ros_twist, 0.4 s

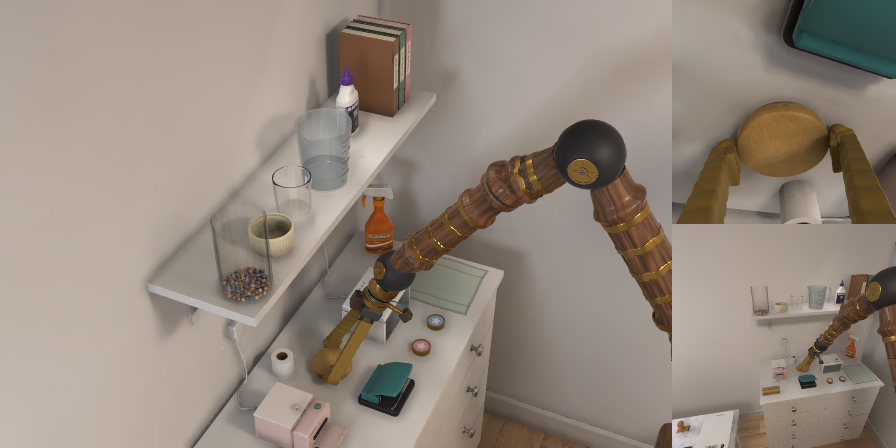R 110 -905 831, 21 -42 -88, 90 44 0, 97. Camera 1419 -190 2398, -70 -37 -61, -45 89 -3

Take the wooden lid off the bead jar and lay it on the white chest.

twist: {linear: {x: 0.000, y: 0.000, z: 0.000}, angular: {x: 0.00, y: 0.00, z: 0.00}}
gripper: {position: 0.124}
